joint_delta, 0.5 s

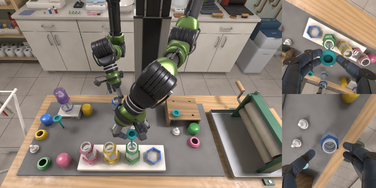R joints 2 1 128 21 -94 154, 478 -196 144, 0 0 -100, -84 -54 0, 60, tips 0 -39 145, 12 38 146, -12 38 146. L joints -23 60 49 28 -80 136, 737 -107 245, 0 0 -100, 37 -93 0, 29, tips 0 23 145, 12 -22 146, -12 -24 146. Torso joints 671. Base. Camera 988 -83 734, -66 1 -75, 0 100 2

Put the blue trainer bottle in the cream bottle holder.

R503485483505526484501t500500500i500501500m500501500 L502495477503525485485t500487496i500510497m500512496
